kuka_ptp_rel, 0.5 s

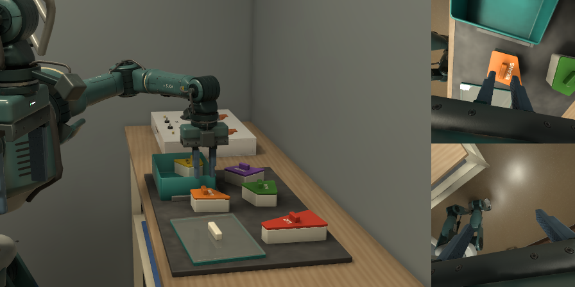R joints 21 132 -5 103 133 -98 6, 291 -442 334, 0 0 -100, 0 -100 0, 110. L joints 100 74 -96 115 -86 92 -28, 394 344 107, 0 0 -100, 93 38 0, 27. Torso joints 391. Base. Camera 643 -1170 603, -14 95 -26, 99 15 0

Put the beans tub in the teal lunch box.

R: PTP_REL {A1 -0.06, A2 0.01, A3 0.03, A4 -0.03, A5 0.01, A6 0.00, A7 0.00}
L: PTP_REL {A1 -0.97, A2 -0.15, A3 -0.45, A4 0.31, A5 -0.99, A6 -0.98, A7 -0.71}
